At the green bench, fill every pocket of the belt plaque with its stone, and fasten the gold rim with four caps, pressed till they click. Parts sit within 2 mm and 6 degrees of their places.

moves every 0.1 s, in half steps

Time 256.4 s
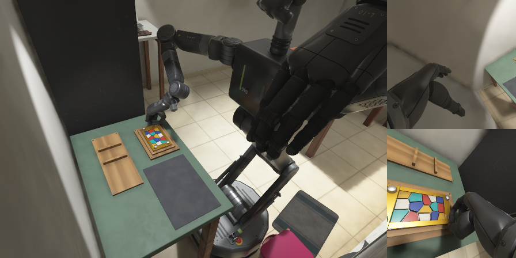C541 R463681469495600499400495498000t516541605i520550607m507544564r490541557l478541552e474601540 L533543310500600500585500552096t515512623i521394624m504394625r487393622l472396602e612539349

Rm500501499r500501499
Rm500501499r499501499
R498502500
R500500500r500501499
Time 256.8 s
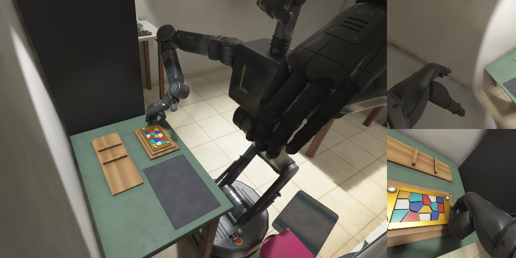C541 R463681469495600499400495498000t516541605i520550607m507545563r490542556l478542551e474601540 L533543311500600500585500552096t515512623i521394624m504394625r487393622l472396602e612539349

Rt504516490
R500498502500500498500t504513492i503488492
R500494500503500497500t503512493i502489493
R498494500t503508495i502493495m500500502r500500501l500500501
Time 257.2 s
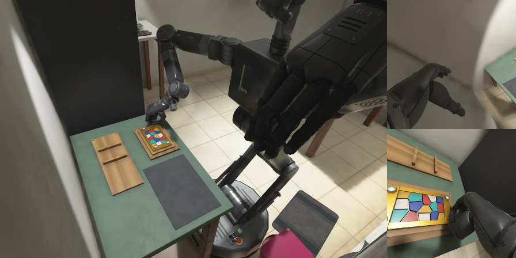C541 R463680469497600500400497498000t516541606i519550607m507545563r490543556l478542551e474601540 L533543311500600500585500552096t515512623i521394624m504394625r487393622l472396602e612539349

R500494500t502499500i500504499m500499505r500498506
R500496502t502491502i499512501m499499509r500496507l501497506
Rt501489501i498514501m500499506r500498508l501498505
R500498500
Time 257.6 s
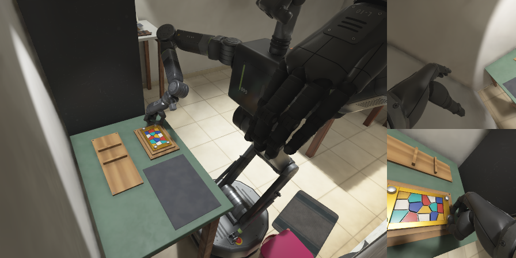C541 R463680469497600500400497498002t518534607i519560608m506544570r490539563l479539556e474601540 L533543311500600500585500552096t515512623i521394624m504394625r487393622l472396602e612539349

Rm500500502r500501503l500500502
Ri500501500m500500504l500500502
Rr500500501
Rl500500502
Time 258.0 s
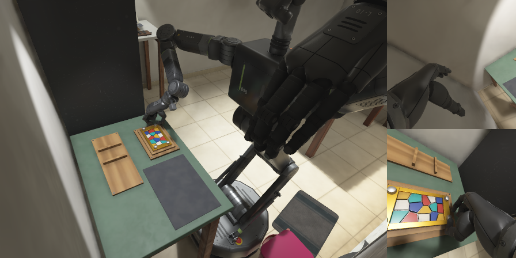C541 R463680469497600500400497498009t517530606i518564608m507544574r490540566l479540558e474601540 L533543311500600500585500552096t515512623i521394624m504394625r487393622l472396602e612539349

hold
hold
R501500502
R503502505
R503508505
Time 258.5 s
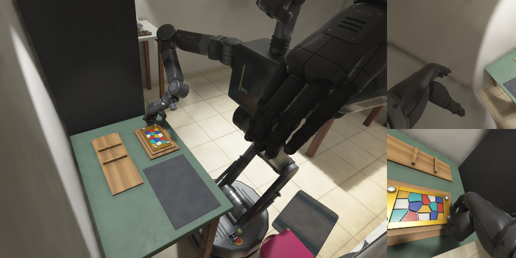C541 R463680469497600500400497498009t517530607i518564608m507544574r490540566l478539559e474601541 L533543311500600500585500552096t515512623i521394624m504394625r487393622l472396602e612539349

R501510502
R500510500
R500506500
hold
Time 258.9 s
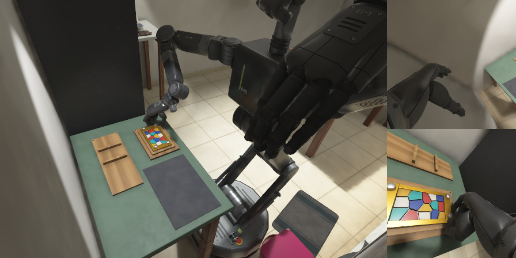C541 R463682469497600500400497498009t517530607i518564608m507544574r490540566l478539559e474602540 L533543311500600500585500552096t515512623i521394624m504394625r487393622l472396602e612539349

hold
Rt500503500i500497500
Rt500505500i500495500
hold
Ri501495500
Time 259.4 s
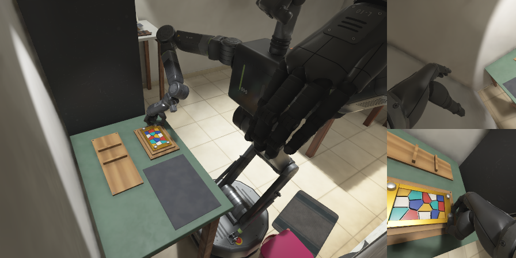C541 R464682469497600500400497498003t517533607i518560608m507544574r490540566l478539559e474602540 L533543311500600500585500552096t515512623i521394624m504394625r487393622l472396602e612539349

Rt501497500i501495500
Rt500497499i500499499
Rt501502498i501497498m500500499r500500499l501500499
Rt501507497i501494496m500500497r500500497l501500497
R502500500t501509496i501492495
Rm500500497r500500497
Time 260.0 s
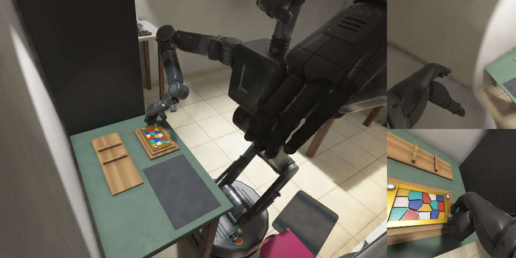C541 R463682470497600500400497498003t518533606i519558608m507544572r490540564l479540558e474602540 L532543311500600500585500552096t515512623i521394624m504394625r487393622l472396602e612539349

Rt501509496i502490495m500500497r500500497l500500498
Rt501507497i502491496m500500497l500500498
Ri502492496m500500497r500500497l500500498
Ri502491496m500500497r500500497l500501498
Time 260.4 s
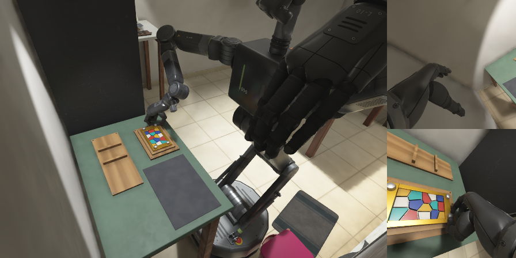C541 R463682470497600500400497498003t518533606i519558608m507544568r491540561l479540555e474602540 L533543311500600500585500552096t515512623i521394624m504394625r487393622l472396602e612539349

Rt500509496i501490495m500500497l500501498
R500498500m500500497r499501498l500501498
Rm500500497r499501498l500501498
R500498500i502490494
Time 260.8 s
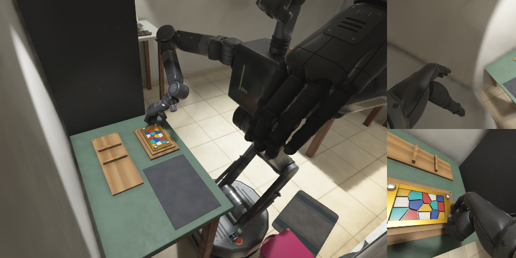C541 R463682469497600500400497498003t518533607i518558608m507544565r490541558l479541552e474602540 L533543310500600500585500552096t515512623i521394624m504394625r487393622l472396602e612539349

R500496500
Rm500501499r500501499l500501499
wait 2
R500500500t500505498i501495497
Rt501500500i500499500m500499500r500499500l500499500
R502500500t500499500i500501500
Rt500498500i500502500
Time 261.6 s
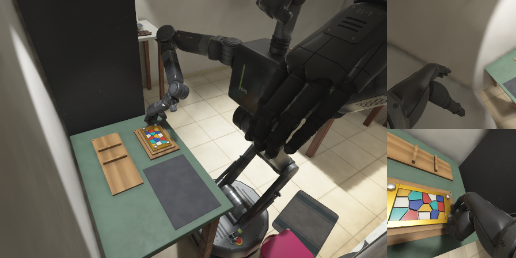C541 R464682469497600500400497498004t518533607i518559609m507544563r490541556l478541551e474602540 L533543311500600500585500552096t515512623i521394624m504394625r487393622l472396602e612539349

Rt500497500i500503500
Rt500496500i500503500
Rt500498500i499505500m500500502r500500502l501500501
Rm500500506r500501504l500500503
